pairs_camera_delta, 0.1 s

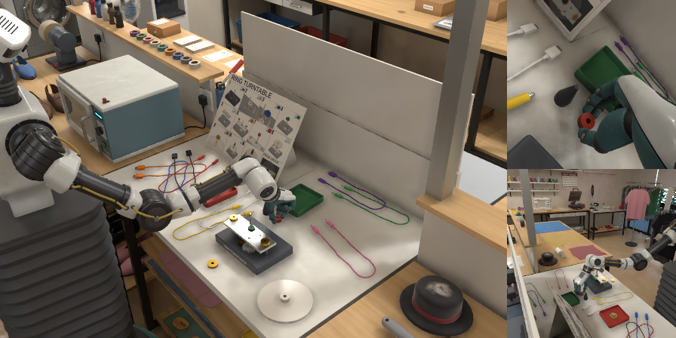R 77 151 1726, 5 84 55, 56 -48 68, 21, tips 15 27 124, 24 63 125, 6 63 126, -10 41 66, -21 39 59. Camera 1955, -5 -83 -55

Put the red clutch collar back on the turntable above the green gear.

position x=+0 y=+1 z=+0 rotation rx=+0.0 ry=+0.0 rz=+0.1 grip=-2 thumb thumb_x=+0 thumb_y=+3 thumb_z=-1 index index_x=+0 index_y=+1 index_z=+0 middle middle_x=+0 middle_y=-2 middle_z=-1 ring ring_x=+0 ring_y=+0 ring_z=+0 little little_x=+0 little_y=+0 little_z=+0
